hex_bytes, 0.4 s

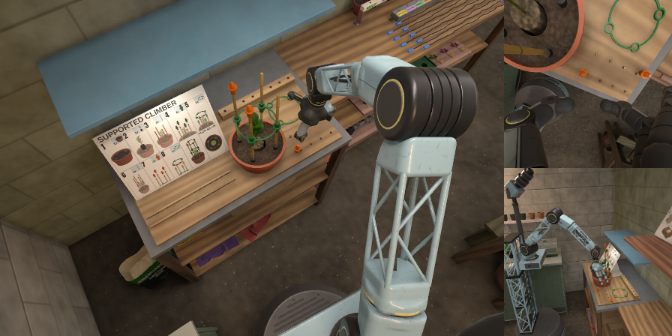R 174 1030 649, -3 100 2, 60 0 80, 40, tips 0 -33 157, 30 124 157, 0 30 160, -30 124 157. Base. Camera 2051, -3 90 43, 100 3 0

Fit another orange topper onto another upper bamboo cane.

8B0783BCF8117AA742BCB800800800800800800800800800800800800800800800
